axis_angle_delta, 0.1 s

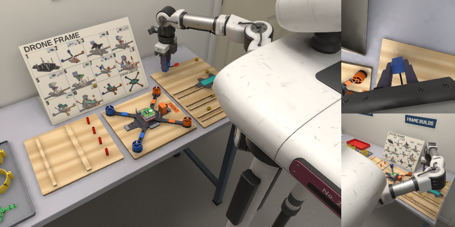R 826 -96 68, 0 0 -100, 46 -89 0, 27. Base. Camera -48 486 800, 58 -41 -70, -56 -83 2

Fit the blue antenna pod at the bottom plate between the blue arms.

position: -2.0 2.8 3.0; rotation: 0.00 0.00 -1.00 12.0; gripper: 1.9
